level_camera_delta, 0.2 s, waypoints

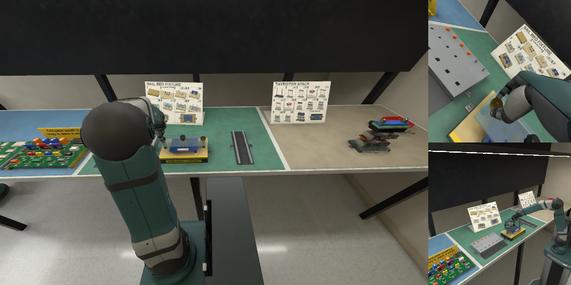R -289 524 592, -4 100 -1, -23 0 97, 11, tips 11 29 124, 15 65 125, 6 45 63. Base. Head -92 43. Camera 648, 0 68 73, 100 0 0

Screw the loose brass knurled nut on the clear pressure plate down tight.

R501500500500501500489t516533486i505472489m500500500 B500500500
